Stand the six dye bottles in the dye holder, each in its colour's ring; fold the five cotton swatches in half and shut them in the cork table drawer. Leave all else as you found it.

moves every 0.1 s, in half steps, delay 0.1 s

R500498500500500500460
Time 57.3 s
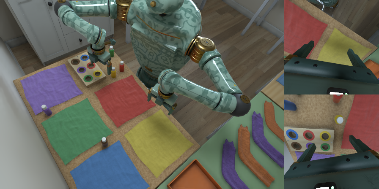C558 R465689406500600501582501443110e417642458 L543688349501600501582500443110e613642332

R506498503500502500460 L502486496498500502500
R514498505500506500460 L505464488496498502500
R521496508500510500478 L506442477494496503500
R527496511500512500500 L507422467491496505500
R531496513500514500500 L509412465489496507500
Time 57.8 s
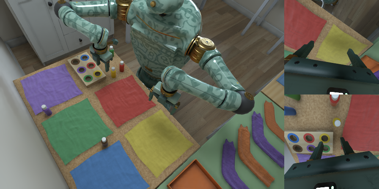C558 R469689407500600501579501438055e417642457 L544678345498600497583500444110e614638333

R533496513498516500500 L509410465489496507500
R533496511498516500500 L510410463489496505500
R531496511500514498500 L510412463489496505500
R531496511500514498500 L509414465489496507500
R527494511500512500500 L509424471491496505500
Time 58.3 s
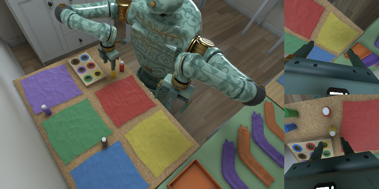C558 R477688410500600500569500427055e419644452 L546653335492599487585500447110e618626336

R521496508500510500500 L506440477494496503500e507462515
R516498506500508498500 L504456482494498503500e507466515
R510498505 L503472490e505478511
R506498503 L502488496
hold
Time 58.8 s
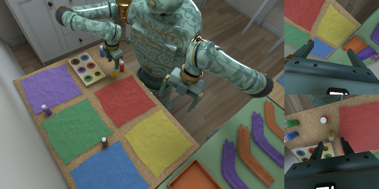C558 R482687412500600500564500423055e420645448 L548641330489598482586500449110e620617340

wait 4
L500498502
hold
hold
R500504502
R500530502
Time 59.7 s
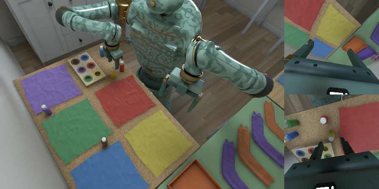C558 R482687412500600500564500423055e420645448 L548641330489598482586500449110e620617340

R500560502
R500572500
R500566502500502502500
R500540502
hold
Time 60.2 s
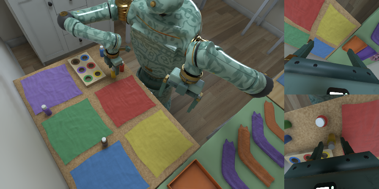C558 R482703412500600500563500422055e420654449 L548641330489598482586500449110e620617340

hold
hold
hold
R502500500500500500496
hold
R500500502500500500496
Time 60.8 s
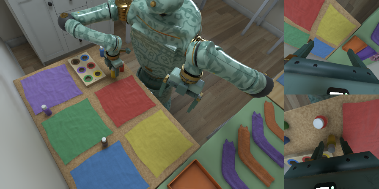C558 R482703412500600500563500422051e420654449 L548641330489598482586500449110e620617340

R500498502
R500498502500498500496
hold
R502500500500500500496
hold
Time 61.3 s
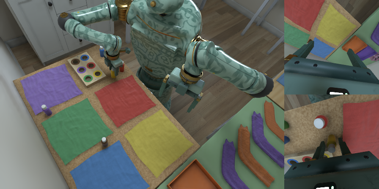C558 R482703412500600500564500423040e420654449 L548641330489598482586500449110e620617340

R500500500500500500496
hold
R500498502500500500496
hold
R500498500500500500496
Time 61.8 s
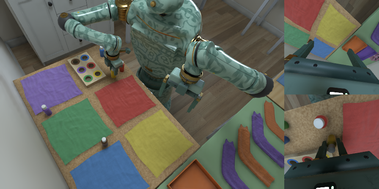C558 R482703412500600500564500423032e420654449 L548641330489598482586500449110e620617340

hold
R502500500500500500496
R502500502
hold
hold
R500484500e500500498
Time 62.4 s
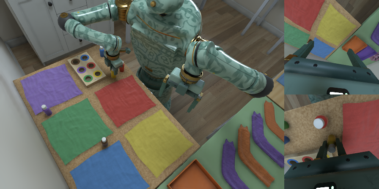C558 R482703412500600500564500423028e420654449 L548641330489598482586500449110e620617340

R500464500
R494448501
R484442500
R462460498
R442480496
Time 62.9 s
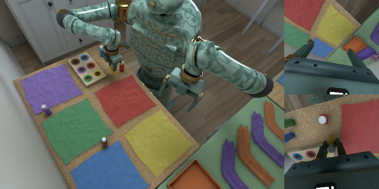C558 R480693412500600500564500423028e419648450 L548641330489598482586500449110e620617340

R432492495
R432498495
R440500496
R450504497
R468512499
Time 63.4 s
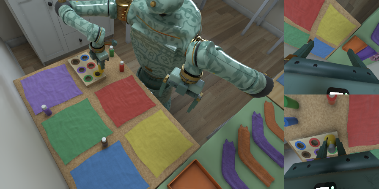C558 R463691411501600501564500423028e415645464 L548641330489598482586500449110e620617340

R488518499
R498514500
hold
hold
hold
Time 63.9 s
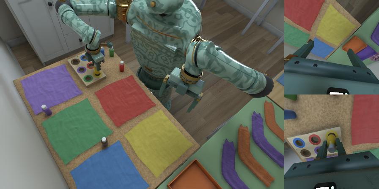C558 R459694411500600500564500423028e415646467 L548641330489598482586500449110e620617340

R502498500
hold
R502496500
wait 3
R502512502
R502526502
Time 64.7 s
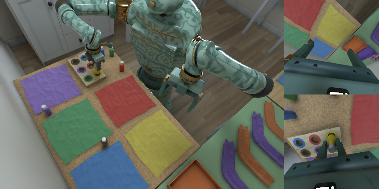C558 R459694410500600500564500423028e415646467 L548641330489598482586500449110e620617340

R500530502
R500526502
R502516502
hold
hold
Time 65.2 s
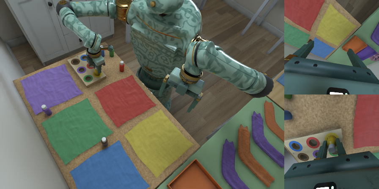C558 R459701411500600501564500423028e415649467 L548641330489598482586500449110e620617340

hold
R500498500498500500527
hold
hold
hold
hold
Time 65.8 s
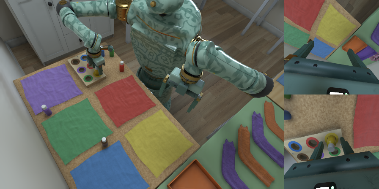C558 R459701411500600500564500423055e415649468 L548641330489598482586500449110e620617340

hold
hold
R502478502
R500452500
R496430496
